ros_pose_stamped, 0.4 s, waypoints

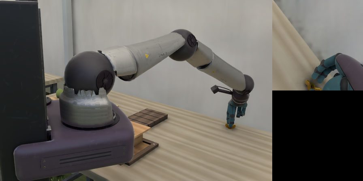R 746 276 26, 0 0 -100, 60 80 0, 20, tips 15 29 124, 24 65 125, 6 64 126, -10 40 66, -21 39 60. Base. Camera -82 -627 515, 37 88 -29, 93 -37 3
pose: {position: {x: 0.7456, y: 0.2756, z: 0.0265}, orientation: {x: -0.319, y: -0.948, z: 0.002, w: 0.001}}
gripper: {position: 0.0202}
thumb: {thumb_x: 0.0154, thumb_y: 0.0293, thumb_z: 0.1243}
index: {index_x: 0.0237, index_y: 0.0648, index_z: 0.1251}
middle: {middle_x: 0.0058, middle_y: 0.0642, middle_z: 0.1255}
ring: {ring_x: -0.0100, ring_y: 0.0403, ring_z: 0.0658}
little: {little_x: -0.0209, little_y: 0.0392, little_z: 0.0596}
base: {forward: 0.0000, left: 0.0000, turn_left: 0.000}

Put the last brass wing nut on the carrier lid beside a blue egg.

pose: {position: {x: 0.7458, y: 0.2751, z: 0.0149}, orientation: {x: -0.319, y: -0.948, z: 0.002, w: 0.001}}
gripper: {position: 0.0092}
thumb: {thumb_x: 0.0154, thumb_y: 0.0347, thumb_z: 0.1243}
index: {index_x: 0.0237, index_y: 0.0588, index_z: 0.1252}
middle: {middle_x: 0.0058, middle_y: 0.0560, middle_z: 0.1256}
ring: {ring_x: -0.0101, ring_y: 0.0402, ring_z: 0.0649}
little: {little_x: -0.0205, little_y: 0.0393, little_z: 0.0598}
base: {forward: 0.0000, left: 0.0001, turn_left: 0.000}
